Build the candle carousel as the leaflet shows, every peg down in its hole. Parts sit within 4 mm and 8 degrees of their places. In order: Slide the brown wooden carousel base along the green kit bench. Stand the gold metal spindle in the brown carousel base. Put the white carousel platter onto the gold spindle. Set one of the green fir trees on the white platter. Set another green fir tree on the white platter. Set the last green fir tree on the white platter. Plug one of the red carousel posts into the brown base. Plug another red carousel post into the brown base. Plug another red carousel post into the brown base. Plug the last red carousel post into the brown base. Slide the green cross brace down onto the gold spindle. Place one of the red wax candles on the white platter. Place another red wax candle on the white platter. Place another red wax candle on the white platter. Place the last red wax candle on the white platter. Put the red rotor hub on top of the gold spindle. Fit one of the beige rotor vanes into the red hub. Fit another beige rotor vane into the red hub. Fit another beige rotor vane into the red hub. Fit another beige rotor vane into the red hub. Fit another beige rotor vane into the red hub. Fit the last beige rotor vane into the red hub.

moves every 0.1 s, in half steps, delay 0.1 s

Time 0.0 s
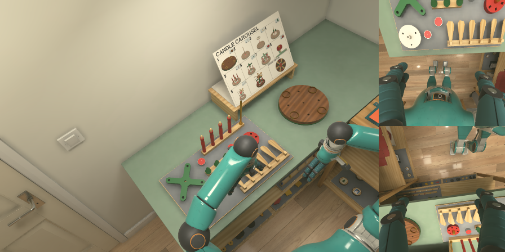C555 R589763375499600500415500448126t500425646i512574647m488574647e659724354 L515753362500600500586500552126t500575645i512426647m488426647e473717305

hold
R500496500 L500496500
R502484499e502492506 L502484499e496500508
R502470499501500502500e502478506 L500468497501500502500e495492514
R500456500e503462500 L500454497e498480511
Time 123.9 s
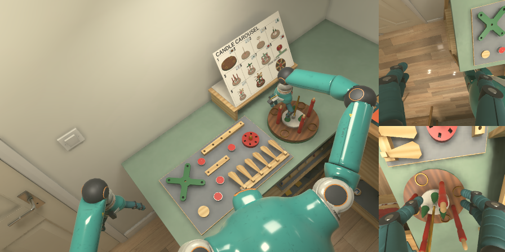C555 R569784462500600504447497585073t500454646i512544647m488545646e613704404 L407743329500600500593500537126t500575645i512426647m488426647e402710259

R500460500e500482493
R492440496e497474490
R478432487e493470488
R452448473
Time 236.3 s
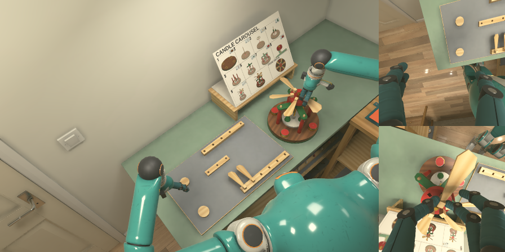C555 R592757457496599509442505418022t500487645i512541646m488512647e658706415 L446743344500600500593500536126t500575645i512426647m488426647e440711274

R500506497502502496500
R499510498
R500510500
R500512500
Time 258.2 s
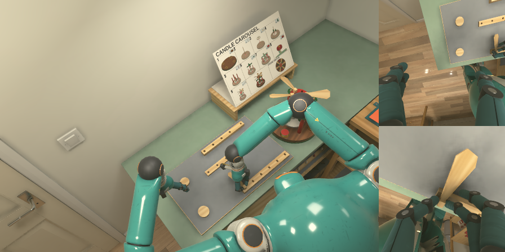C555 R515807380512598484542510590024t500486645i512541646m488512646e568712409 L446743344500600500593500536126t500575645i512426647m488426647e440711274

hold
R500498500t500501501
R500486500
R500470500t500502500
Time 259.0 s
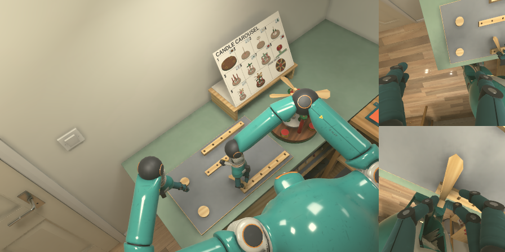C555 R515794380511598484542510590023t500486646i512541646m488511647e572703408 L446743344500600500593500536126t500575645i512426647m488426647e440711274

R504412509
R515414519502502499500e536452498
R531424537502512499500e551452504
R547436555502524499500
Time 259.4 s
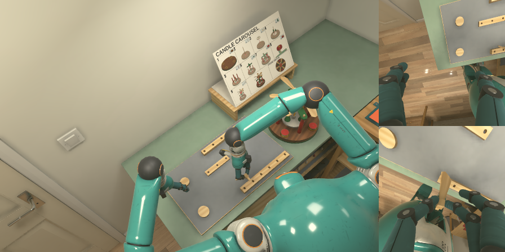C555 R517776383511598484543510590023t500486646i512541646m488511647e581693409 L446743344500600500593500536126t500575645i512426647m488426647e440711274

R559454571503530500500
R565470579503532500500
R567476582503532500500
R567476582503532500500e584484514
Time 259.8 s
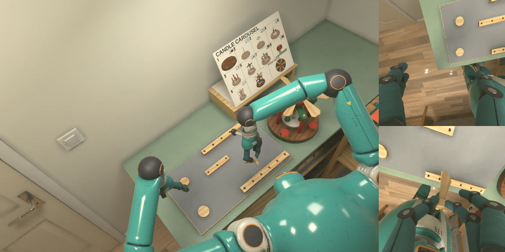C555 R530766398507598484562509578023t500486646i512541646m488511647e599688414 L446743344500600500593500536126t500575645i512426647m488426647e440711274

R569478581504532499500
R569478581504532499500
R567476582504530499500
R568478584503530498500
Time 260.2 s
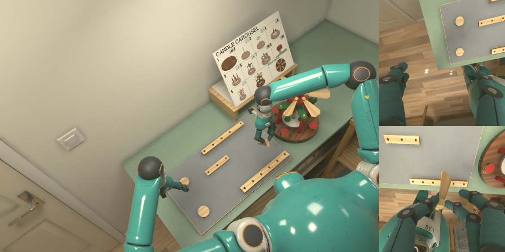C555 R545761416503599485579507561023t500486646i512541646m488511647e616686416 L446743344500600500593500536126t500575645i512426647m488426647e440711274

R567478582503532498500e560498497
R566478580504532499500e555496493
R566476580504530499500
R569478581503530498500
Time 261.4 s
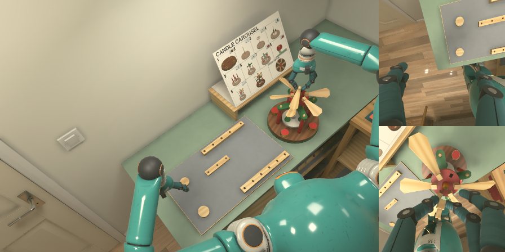C555 R589748468496599491600503496023t500486646i512541646m488511647e637691417 L446743344500600500593500536126t500575645i512426647m488426647e440711274

R522538529
R510534510
R501520502
R500508500500500500500
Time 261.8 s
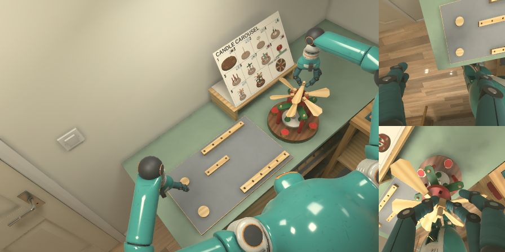C555 R593755473497600492599503490023t500486646i512541646m488511647e638694418 L446743344500600500593500536126t500575645i512426647m488426647e440711274

hold
hold
R499488498
R499478498
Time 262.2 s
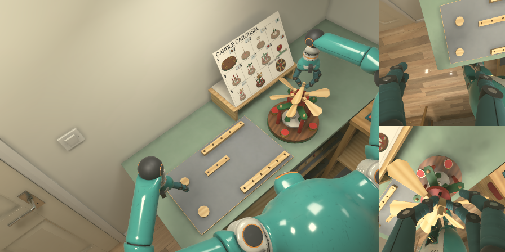C555 R593756473497600492599503490023t500486646i512541646m488511647e638694418 L446743344500600500593500536126t500575645i512426647m488426647e440711274

R498472501
R498470501
R500462500
R500454500
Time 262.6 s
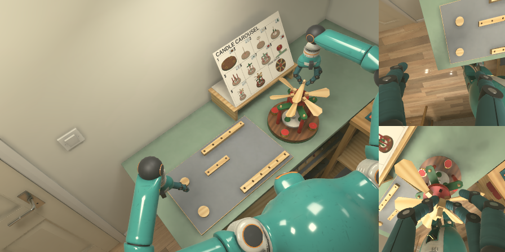C555 R593749473497600492599503490023t500486646i512541646m488511647e637693417 L446743344500600500593500536126t500575645i512426647m488426647e440711274

R500444500e484480492
R500436500e480478490
R501436502
R498438501
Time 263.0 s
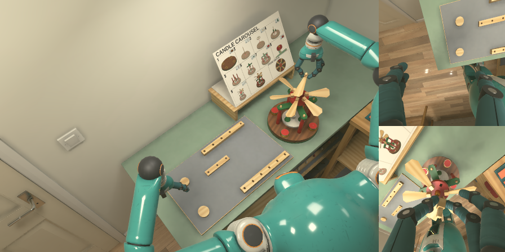C555 R593737473496600492599503490023t500486646i512541646m488511647e633688416 L446743344500600500593500536126t500575645i512426647m488426647e440710274

R500456500
R498466501
R500482500
hold
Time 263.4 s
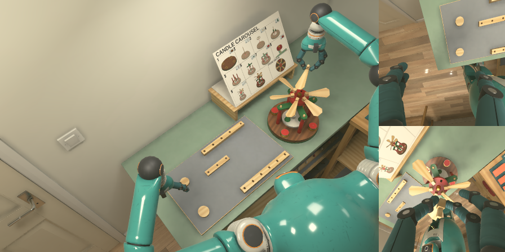C555 R593728474496600492599503490023t500486646i512541646m488511647e630687415 L446743344500600500593500536126t500575645i512426647m488426647e440710274

hold
hold
R488502497502496499500
R472504493505492496500
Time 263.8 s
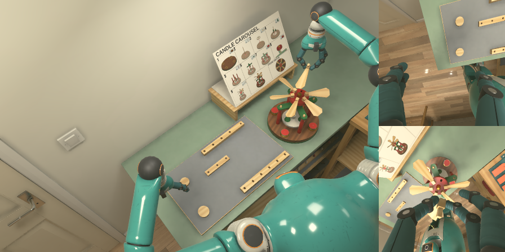C555 R593728473496600492600503490023t500486646i512541646m488511647e630687415 L446743344500600500593500536126t500575645i512426647m488426647e440710274

R454506489508486494500
R441508485511480494500
R424512480512476496500e470484493
R415512477514472495500e461484492
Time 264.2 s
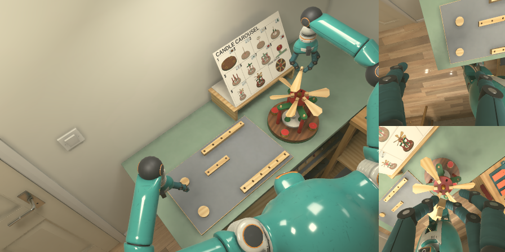C555 R582729471501600498600499502023t500486646i512541646m488511647e625685414 L446743344500600500593500536126t500575645i512426647m488426647e440710274

R408512474517468492500e457484490
R405514474518468494500e456488491
R405516474518468497500e456490491
R406510476517468500500
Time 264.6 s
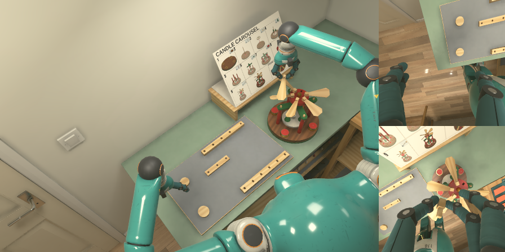C555 R562732466505599511597492524023t500486646i512541646m488511647e615682412 L446743344500600500593500536126t500575645i512426647m488426647e440711274

R409526476517468500500
R410526480520468500500
R414530485518466501500
R418540487517466502500e459506496
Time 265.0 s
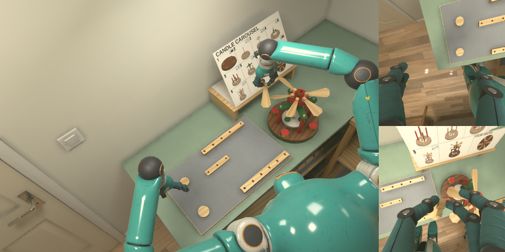C555 R542737461502597526588486545023t500486646i512541646m488511647e606683412 L446743344500600500593500536126t500575645i512426647m488426647e440711274

R421546492518470504500
R425550497516470505500
R430560500515472506500
R434562505515472506500
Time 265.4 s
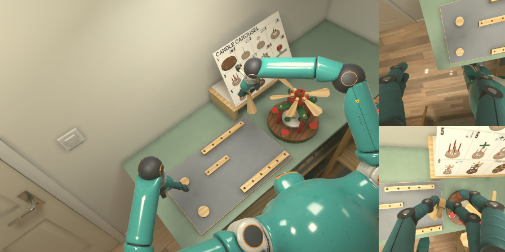C555 R525746461492593537576482562023t500486646i512541646m488511647e598686412 L446743344500600500593500536126t500575645i512426647m488426647e440710274

R440566508515474506500
R444568510513474508500e471532512
R446570511513474508500e473534511
R447570513512474509500e474540512
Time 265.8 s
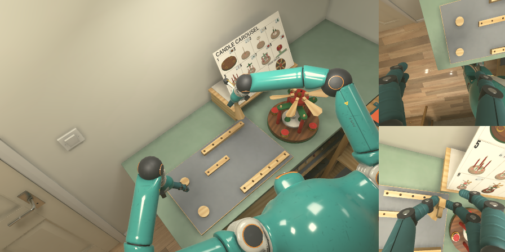C555 R512761463480588544564477574023t500486646i512541646m488511647e591694414 L446743344500600500593500536126t500575645i512426647m488426647e440711274

R448570511512474509500e477544513
R450568513512476509500e477546513
R456564511510478510500e480546513
R462552509507480510500e483540510
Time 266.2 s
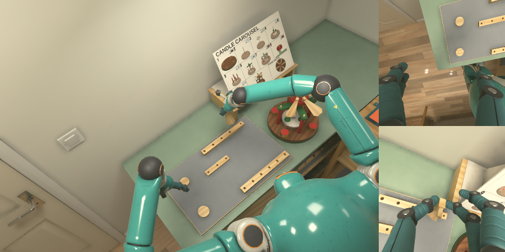C555 R501776466467582547551474582023t500486646i512541646m488511647e586704417 L446743344500600500593500536126t500575645i512426647m488426647e440711274

R470534507506486508500
R481528505504490505500
R491514502
hold
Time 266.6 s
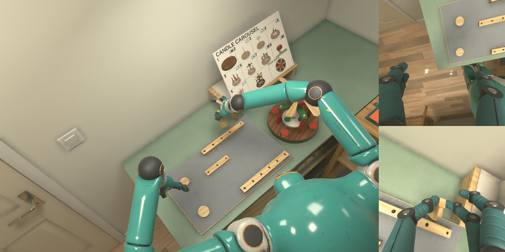C555 R495783467459579546544473586023t500486646i512541646m488511647e584709418 L446743344500600500593500536126t500575645i512426647m488426647e440710274

R500500500
hold
R500502500
R504510502
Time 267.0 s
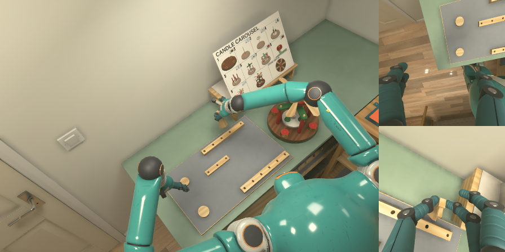C555 R495783467459578546544473586023t500486646i512541646m488511647e584709418 L446743344500600500593500536126t500575645i512426647m488426647e440710274

R507522502500502500500
R510526500
R514524492500502500500
R520512483499502498500
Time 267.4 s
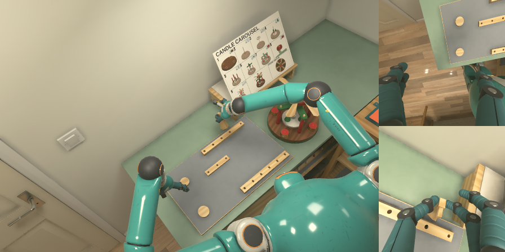C555 R497788467459579547545473585023t500486646i512541646m488511647e584710419 L446743344500600500593500536126t500575645i512426647m488426647e440710274

R521500474496502495500
R519494475494500495500
R516494478490500493500e509484498
R517496480487500490500
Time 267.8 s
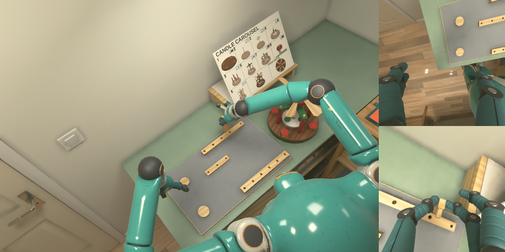C555 R501788462463582543545475586023t500486646i512541646m488511647e587706419 L446743344500600500593500536126t500575645i512426647m488426647e440711274

R517498477485500486500
R519498473481500485500
R521502474477502483500
R521506474477502483500
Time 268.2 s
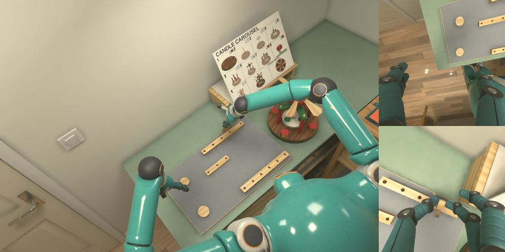C555 R505788456472591532543482589023t500486646i512541646m488511647e588707420 L446743344500600500593500536126t500575645i512426647m488426647e440711274

R519512473477500483500
R518514474477500483500
R517518477477500483500
R515522481477500483500
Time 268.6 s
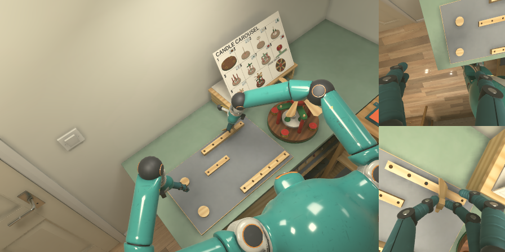C555 R510791450484598515541493591023t500486646i512541646m488511647e586712421 L446743344500600500593500536126t500575645i512426647m488426647e440711274

R512526483475500481500
R512528483477500483500
R512528483478500484500
R514524482482500486500
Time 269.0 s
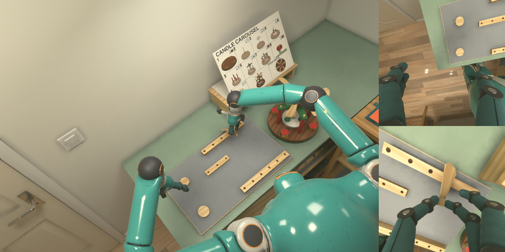C555 R513797446496600498541504591023t500486646i512541646m488511647e581720420 L446743344500600500593500536126t500575645i512426647m488426647e440711274

R516522478483500488500
R516522478483500488500
R514522482486500488500
R510524487486500488500
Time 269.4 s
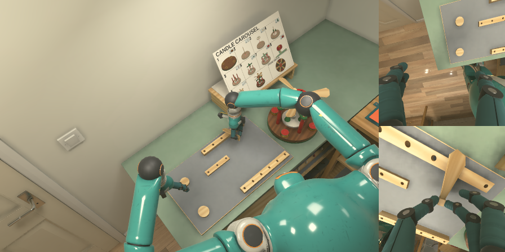C555 R516802441505599486541511590023t500486646i512541646m488511647e578726419 L446743344500600500593500536126t500575645i512426647m488426647e440711274

R507520492487500490500
R505518494488500491500
R502510496494500495500
R500506497498500497500
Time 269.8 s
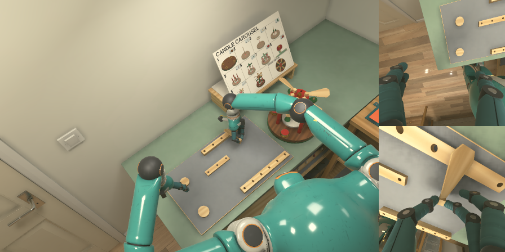C555 R517805440511597478542516589023t500486646i512541646m488511647e574732417 L446743344500600500593500536126t500575645i512426647m488426647e440711274

R500500500499500498500
R500492500
R500480500
R501466502e502472499
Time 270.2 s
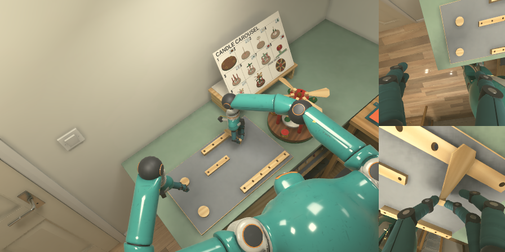C555 R517803439512597477542516589023t500486646i512541646m488511647e574731417 L446743344500600500593500536126t500575645i512426647m488426647e440711274

R501460502
R498464501
R499474498
R500484500
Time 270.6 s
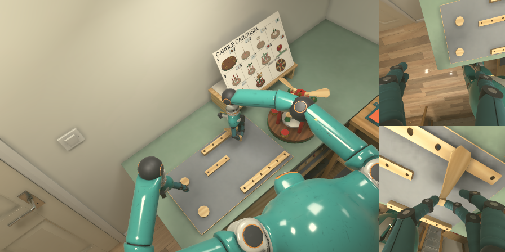C555 R517796439512597477542516589023t500486646i512541646m488511647e574726417 L446743344500600500593500536126t500575645i512426647m488426647e440710274

hold
hold
hold
R502490499500502500500
